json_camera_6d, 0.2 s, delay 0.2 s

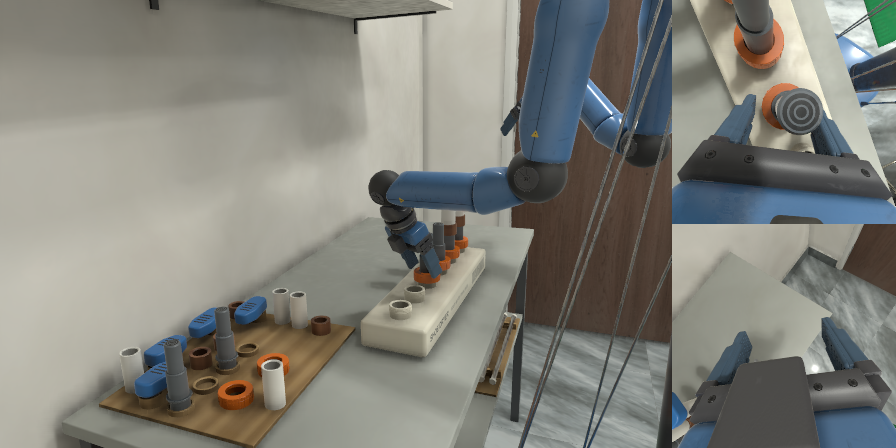R 542 -281 1577, -20 51 83, 94 -13 30, 94. L 201 97 1232, 43 77 47, 53 20 -82, 70. Base. Camera 542, -5 -96 -27
{"right": {"position": [0.542, -0.281, 1.577], "rotation": [-0.264, -0.848, 0.460, 0.944, -0.129, 0.304], "gripper": 0.094}, "left": {"position": [0.201, 0.097, 1.232], "rotation": [0.729, -0.601, 0.328, 0.534, 0.199, -0.822], "gripper": 0.070}, "base": [0.000, 0.000, 0.000]}

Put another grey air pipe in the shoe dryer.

{"right": {"position": [0.542, -0.282, 1.576], "rotation": [-0.264, -0.848, 0.460, 0.944, -0.129, 0.304], "gripper": 0.094}, "left": {"position": [0.146, 0.063, 1.191], "rotation": [0.584, -0.641, 0.499, 0.731, 0.147, -0.666], "gripper": 0.070}, "base": [0.000, 0.000, 0.000]}
